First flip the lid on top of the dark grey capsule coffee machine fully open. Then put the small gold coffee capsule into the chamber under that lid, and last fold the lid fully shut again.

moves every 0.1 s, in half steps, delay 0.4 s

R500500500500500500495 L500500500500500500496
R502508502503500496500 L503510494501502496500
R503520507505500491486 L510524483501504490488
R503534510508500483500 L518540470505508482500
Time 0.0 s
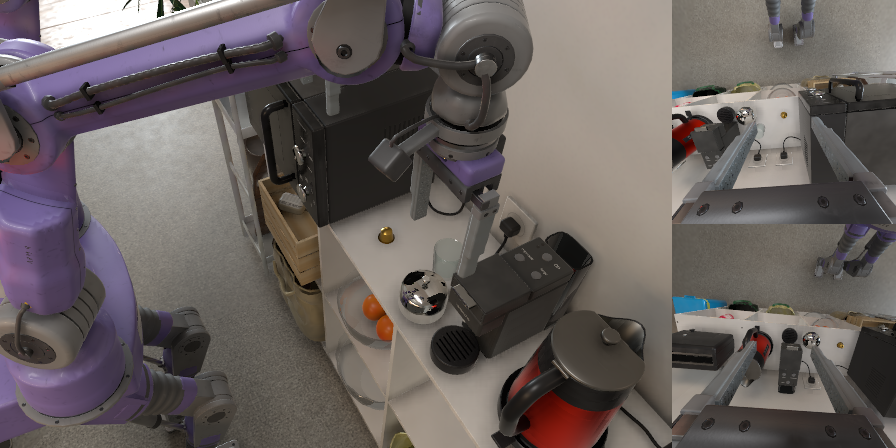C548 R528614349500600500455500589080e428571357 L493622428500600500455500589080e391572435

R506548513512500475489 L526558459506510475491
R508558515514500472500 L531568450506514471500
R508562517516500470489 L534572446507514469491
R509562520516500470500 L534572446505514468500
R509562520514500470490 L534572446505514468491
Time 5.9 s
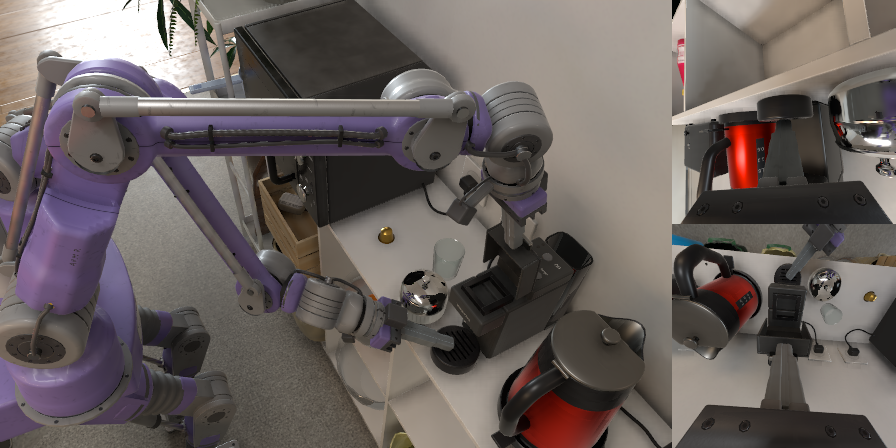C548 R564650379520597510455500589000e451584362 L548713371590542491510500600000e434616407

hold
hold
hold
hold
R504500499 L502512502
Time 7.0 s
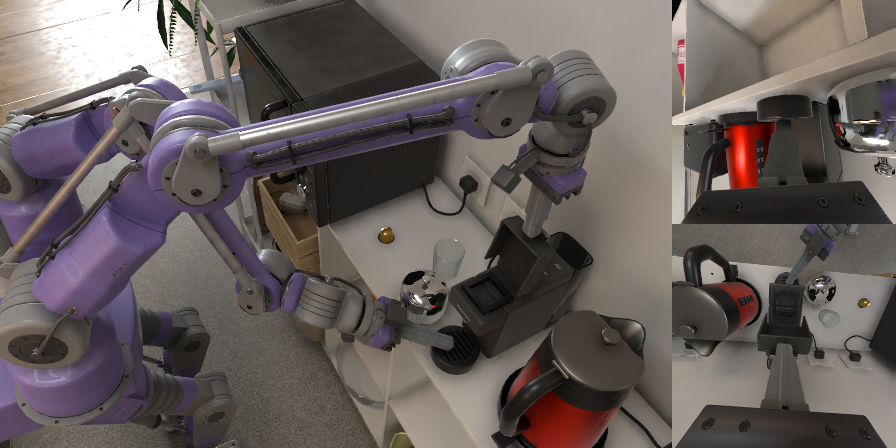C548 R569647381507600504455500589000e462593364 L547712371590543492509500600000e433613408

R432506583503500496500 L419454519499498504507
R430516581503500496508 L415464532499498508513
R434532579 L414480548500496512500
R441550574502500498500 L418494563500494516518
R448568565503500496500 L422500568499494518500
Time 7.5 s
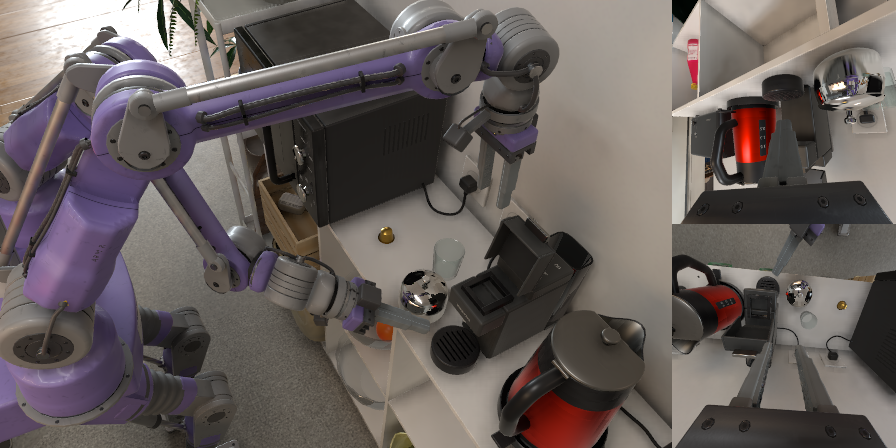C548 R553643399510599505455500589040e445581368 L532697373589544493508500600000e421596411

R454580556 L421500570499494518509
R458586551502500498500 L421502570499494520500
R461590547503500496503 L421502570501494520509
R463592545 L421502570501494520500
R463590545502500498500 L421502570499494518509
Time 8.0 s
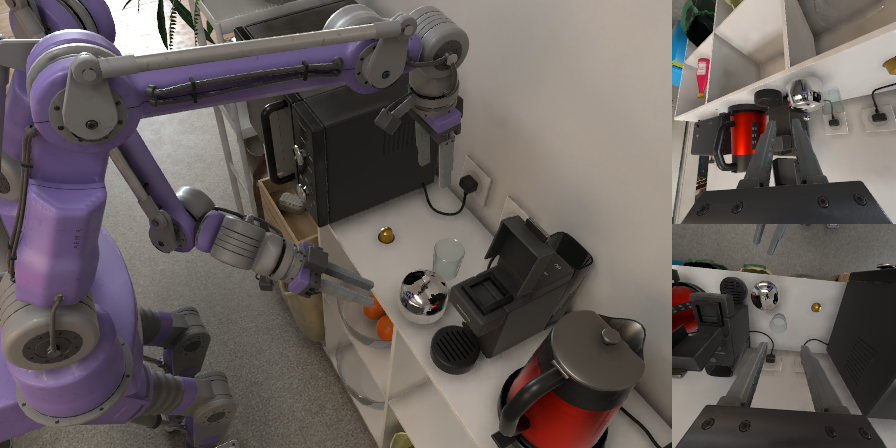C548 R536656419514599507455500589048e435576370 L509693389583556496503501600030e408582421

R463592545502500498500 L421500570499494518500
R466592544502498498500 L421500570501494520510
R479590535500498498500 L419500569501494520500
R492586525500500498500 L419500569499492518509
R500568514 L421502570499492518500
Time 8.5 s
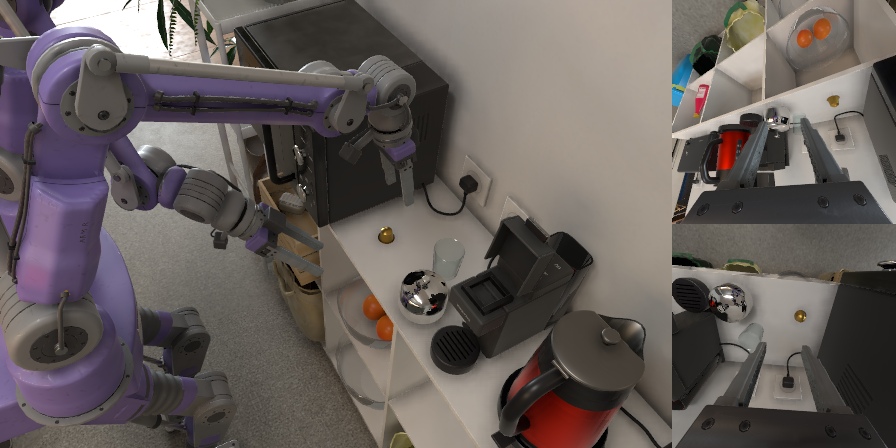C548 R525681432517598509455500589051e437578375 L486694408571570500498502600050e391573431

R505544507 L422502568499494518508
R504522503 L424500564501494518500
L431498559502494516503
R500500498 L449500543500496512500
L468500528501498508500
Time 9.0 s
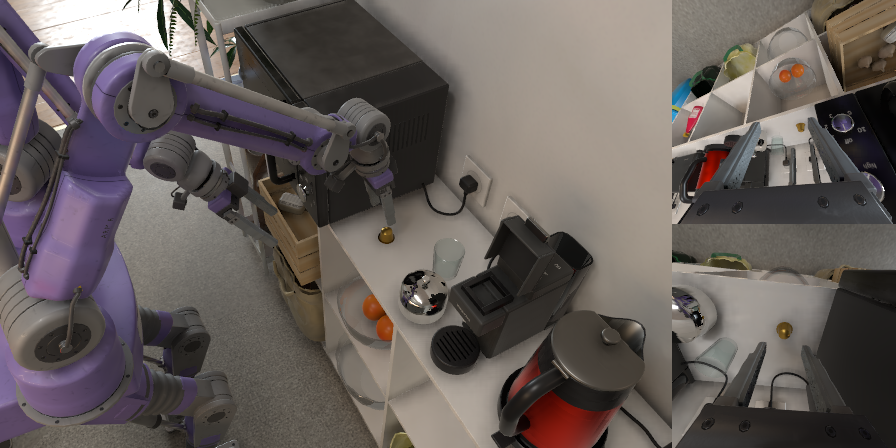C548 R521703439519598509454500589051e445585383 L464694428557582504491501600076e368568437

L486500514501498504500
L495500505
L500500502
hold
hold
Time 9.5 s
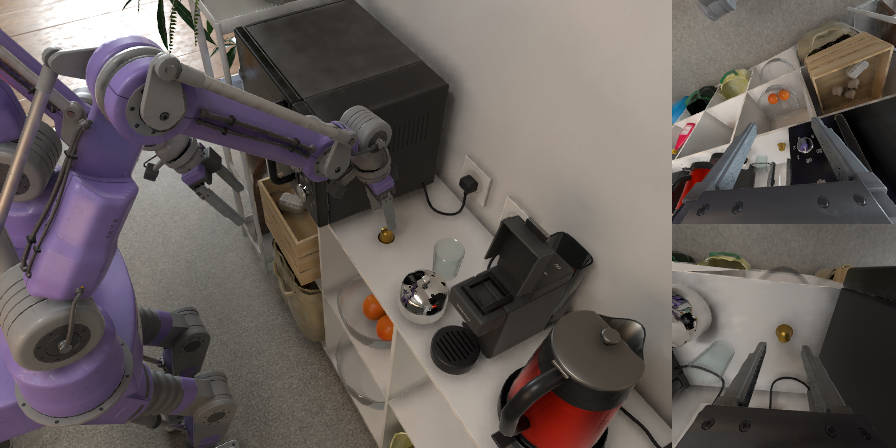C548 R522705439518598509454500589051e445586383 L450693440547588506488500599080e354567436

R504518503500500500497
R507538505
R509548505
R509550505500500500497
R507540505
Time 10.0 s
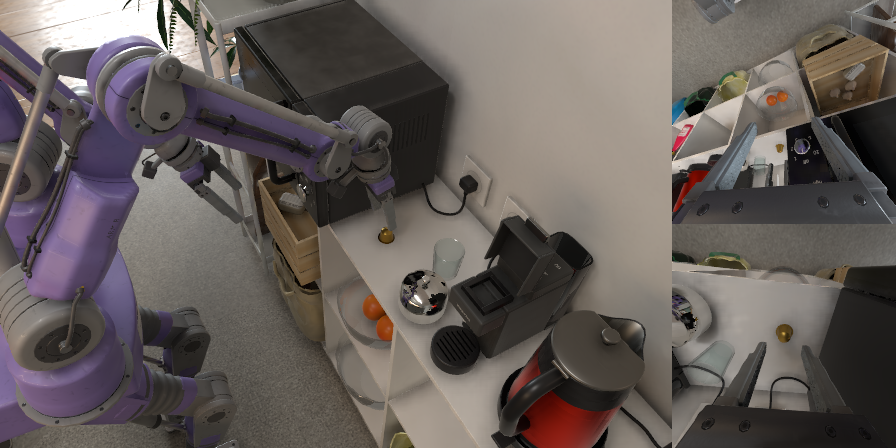C548 R522706440518598509454500589051e446587384 L450693440547588506487500599080e354567436

R506528503500500500497
R502514500
R500504500
hold
R500500500500500500497
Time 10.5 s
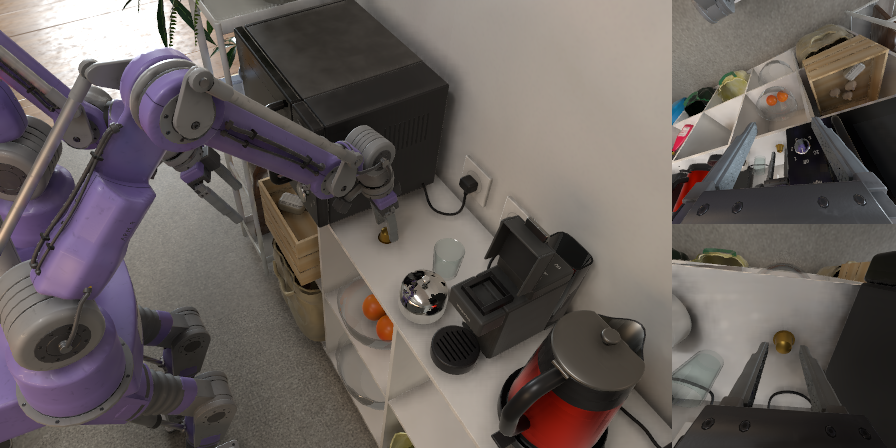C548 R524718441518598509454500589042e452594388 L450693440547588506487500599080e354567436

hold
R500500500500500500497
hold
R500500500500500500497
hold
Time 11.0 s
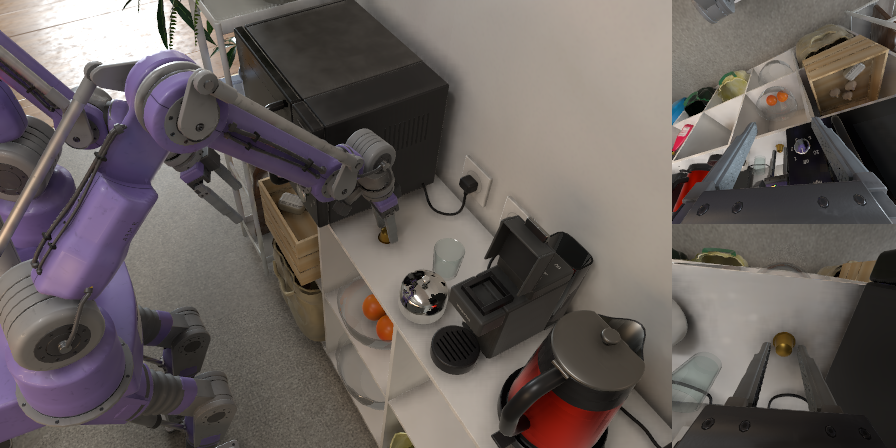C548 R524718441518598509454500589039e452594388 L450693440547588506487500599080e354567436

R500500500500500500497
hold
R500500500500500500497
hold
R500500500500500500497
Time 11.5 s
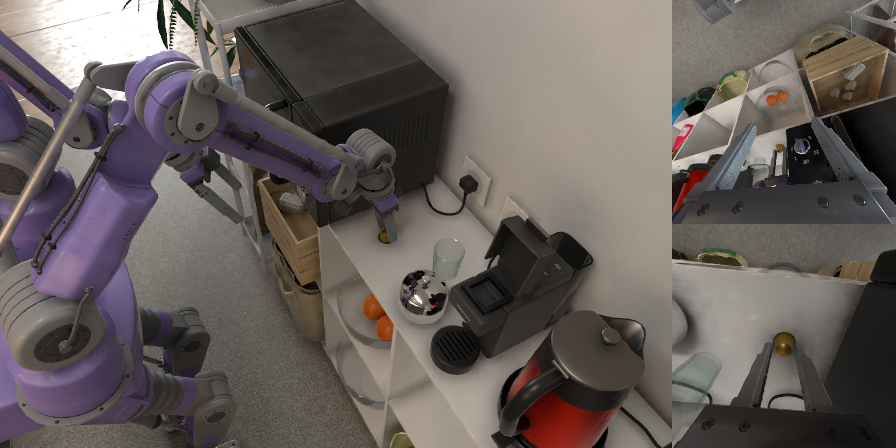C548 R524718441518598509454500589030e452594388 L450693440547588506487500599080e354567436

hold
hold
hold
R500500500500500500497
hold
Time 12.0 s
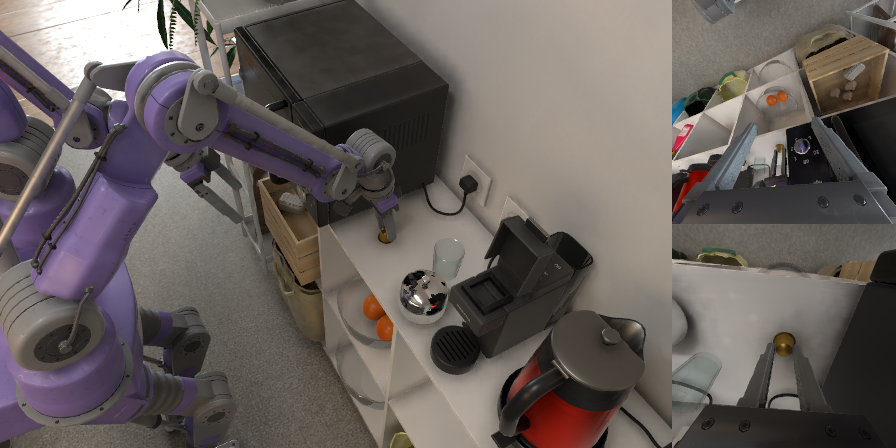C548 R524718441518598509454500589025e452594388 L450693440547588506487500599080e354567436

hold
R500482500
R500458500
R500434498
R503416494
R509408481
R513408467
R519414454
R524422443
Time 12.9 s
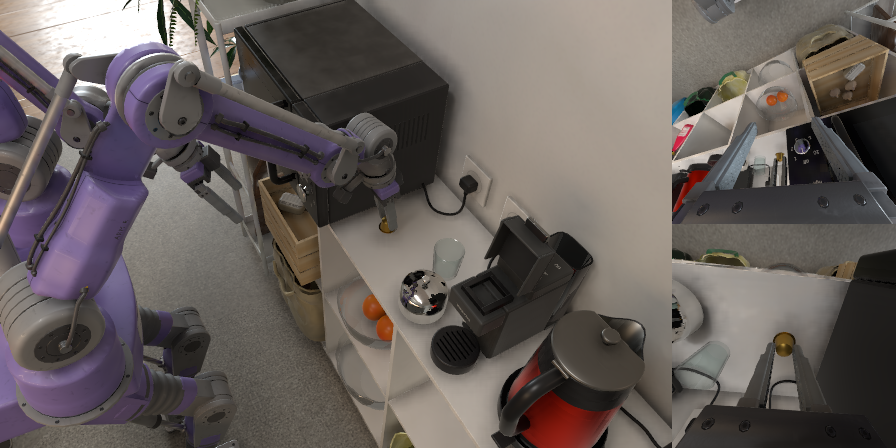C548 R525705440518598509454500589025e447587384 L450693440547588506487500599080e354567436

R530432434
R531438428
R531440424
R533440424
R533444424
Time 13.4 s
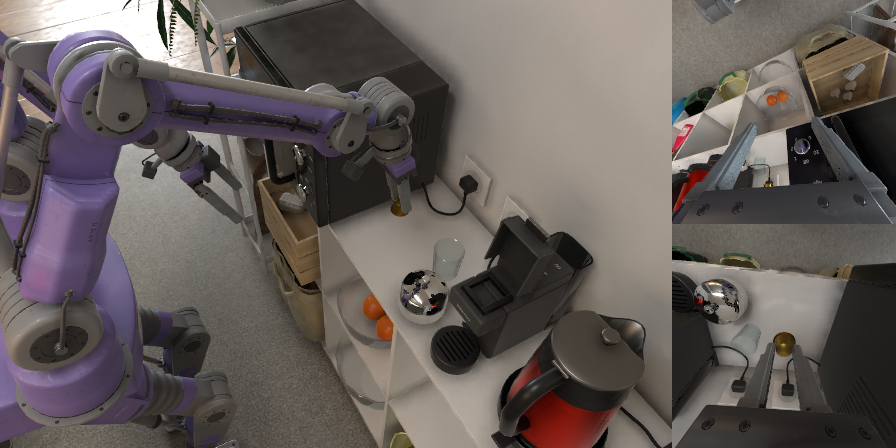C548 R530682427518598510454500589025e438578374 L450693440547588506487500599080e354567436

R536452420
R540466417
R545484413
R547502414
R548514416
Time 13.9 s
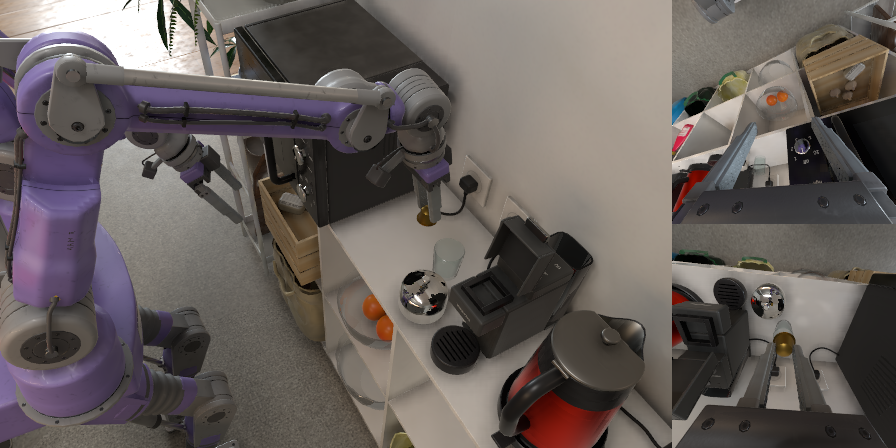C548 R540666405518598510454500589025e435575366 L450693440547588506487500599080e354567436

R549520428
R547522442
R536518461
R525514477
R514508490
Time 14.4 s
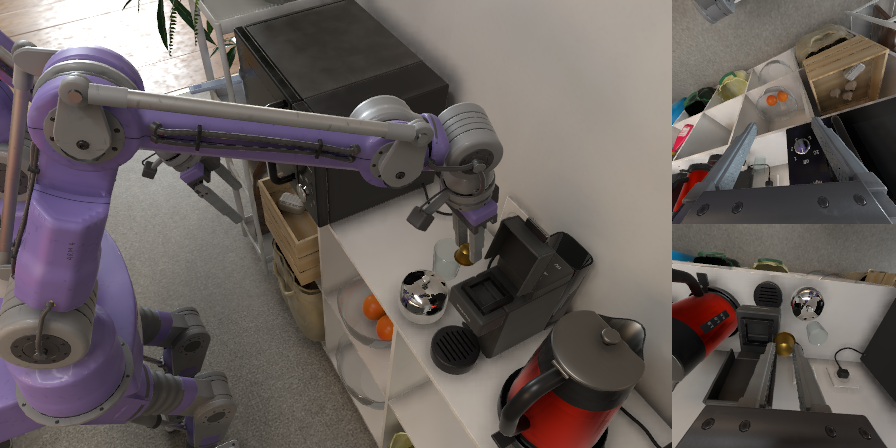C548 R552666382518598510454500589025e442578362 L450693440547588506487500599080e354567436

hold
R500500498
R500500500
hold
hold
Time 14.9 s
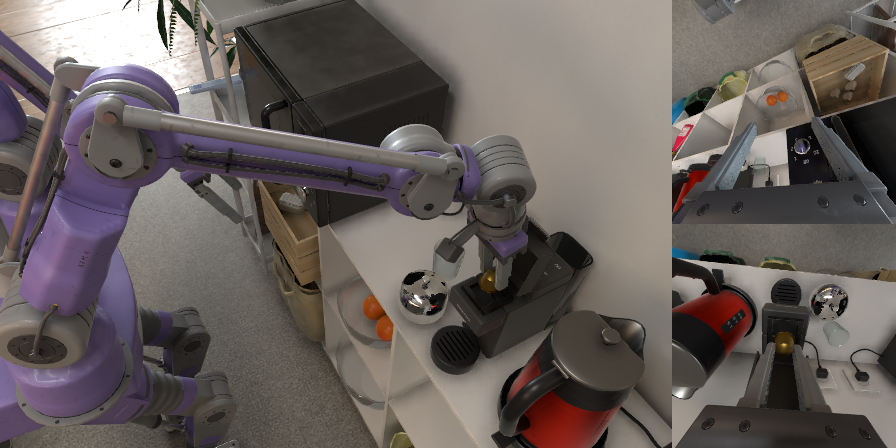C548 R559670376518598509454500589025e447581361 L450693440547588506487500599080e354567436

R500514500
R500526500
R500526500
R500522500
R500518500
R500516500
hold
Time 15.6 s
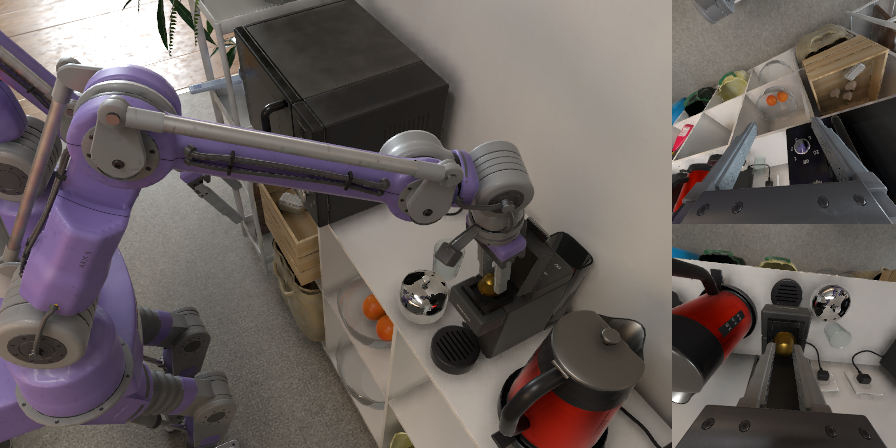C548 R559673376519598509454500589025e448582362 L450693440547588506487500599080e354567436

R500502500500500500515
hold
hold
hold
hold
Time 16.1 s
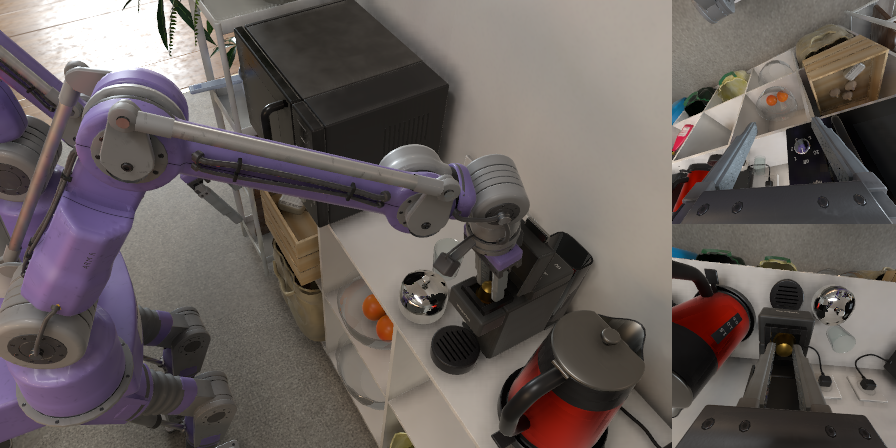C548 R559677376519598509454500589025e449583362 L450693440547588506487500599080e354567436

hold
R496482497
R493460495500500500489
R494432497
R498412500500500500474
R500402500
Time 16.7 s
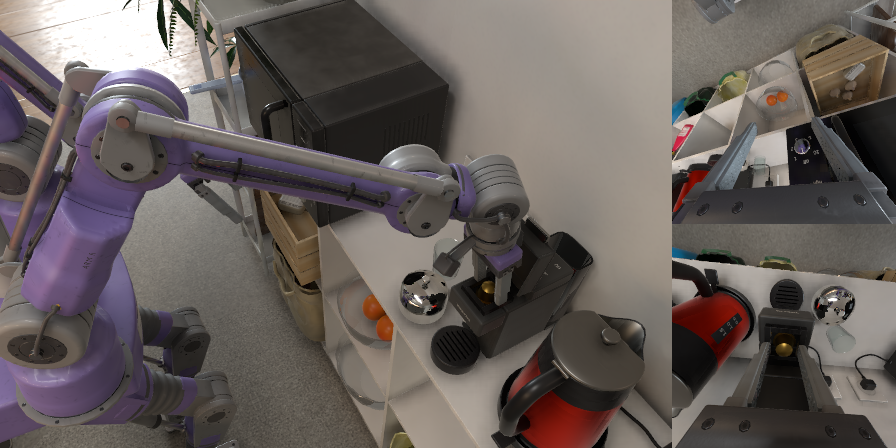C548 R559677376519598509454500589040e449582362 L450693440547588506487500599080e354567436

R506400503500500500485
R519406511
R534420519
R555452528
R568486534
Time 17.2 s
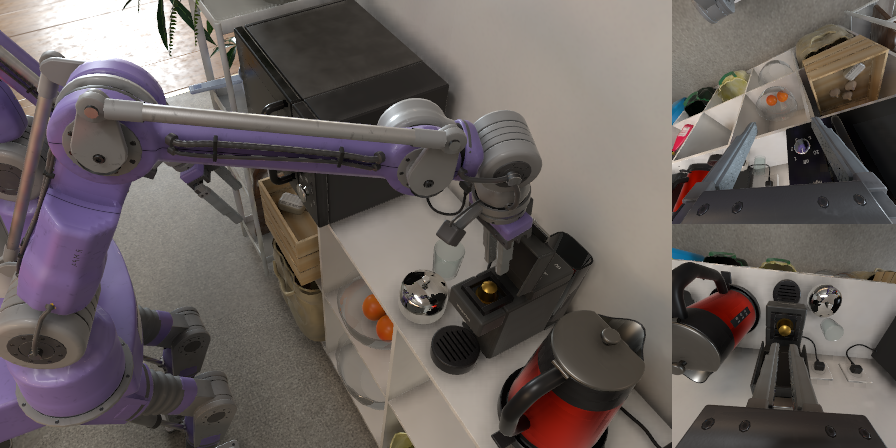C548 R558655376518598509454500589007e444579361 L450693440547588506487500599080e354567436

R566512534
R553528528
R532538517
R515546508
R506544503
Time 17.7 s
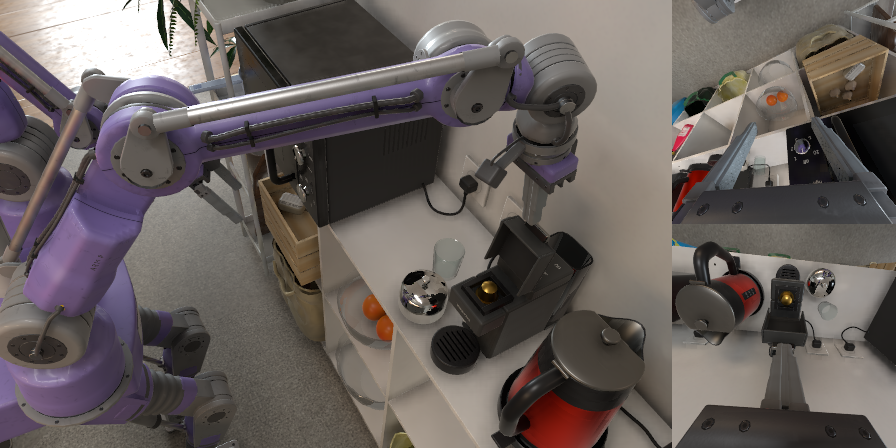C548 R571641382518598509454500589000e459591363 L450693440547588506487500599080e354567436

R502534500
R502520500
hold
hold
hold
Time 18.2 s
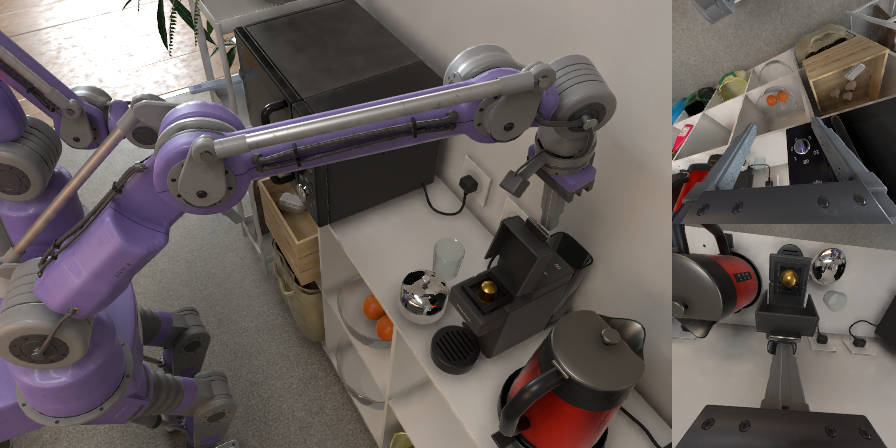C548 R577651386518598509454500589000e463595365 L450693440547588506487500599080e354567436

R489498494
R475498488502500502500
R464498481
R457500478500500500500
R447508474
R441518471
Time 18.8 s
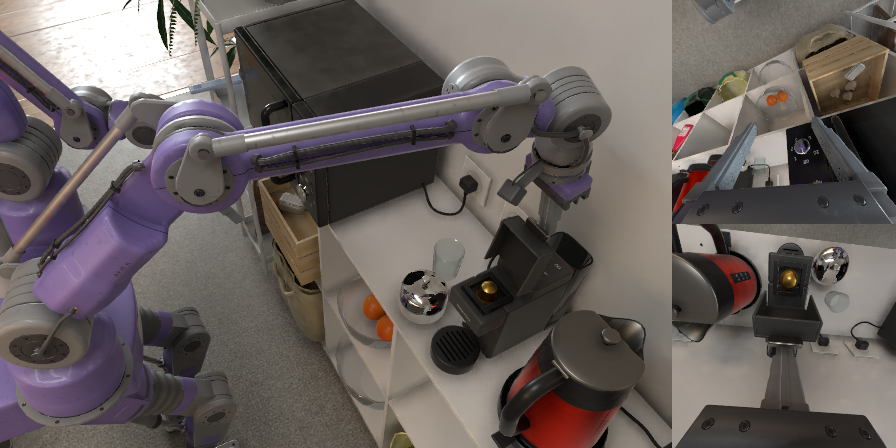C548 R575653385518598510454499589000e461592364 L450693440547588506487500599080e354567436

R442526469
R446530470
R449538473
R455544477
R466544483
